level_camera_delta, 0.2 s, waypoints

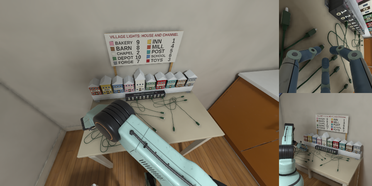R -167 659 417, 53 58 62, 84 -47 -28, 23, tips 0 -20 146, 17 9 146, -17 10 147. Base. Camera 1503, 0 71 70, 100 0 0

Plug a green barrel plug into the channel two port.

R509514512500500500499t500500500i500500500m500500500 B500500500
